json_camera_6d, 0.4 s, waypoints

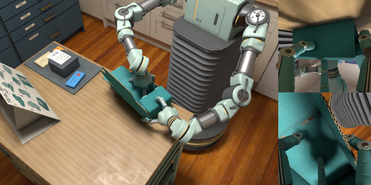R 27 -21 1328, 12 44 89, 93 25 -25, 78, tips 0 -54 146, 33 25 146, -43 12 142. L 88 68 1194, -35 -36 87, -75 66 -3, 88, tips 0 87 144, 30 -17 146, -29 -17 147. Base. Camera 1031, -1 -64 -77
{"right": {"position": [0.027, -0.021, 1.328], "rotation": [0.336, -0.862, 0.380, 0.935, 0.255, -0.247], "gripper": 0.078, "thumb": [0.000, -0.054, 0.146], "index": [0.033, 0.025, 0.146], "middle": [-0.043, 0.012, 0.142]}, "left": {"position": [0.088, 0.068, 1.194], "rotation": [0.563, 0.658, 0.499, -0.748, 0.663, -0.031], "gripper": 0.088, "thumb": [0.000, 0.087, 0.144], "index": [0.030, -0.017, 0.146], "middle": [-0.029, -0.017, 0.147]}, "base": [0.000, 0.000, 0.000]}

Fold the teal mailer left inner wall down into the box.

{"right": {"position": [0.026, -0.018, 1.339], "rotation": [0.333, -0.877, 0.347, 0.935, 0.260, -0.242], "gripper": 0.063, "thumb": [0.000, -0.054, 0.146], "index": [0.022, 0.020, 0.143], "middle": [-0.044, 0.015, 0.146]}, "left": {"position": [0.090, 0.065, 1.196], "rotation": [0.555, 0.672, 0.490, -0.758, 0.652, -0.035], "gripper": 0.088, "thumb": [0.000, 0.089, 0.145], "index": [0.030, -0.017, 0.147], "middle": [-0.030, -0.017, 0.147]}, "base": [0.000, 0.000, 0.000]}
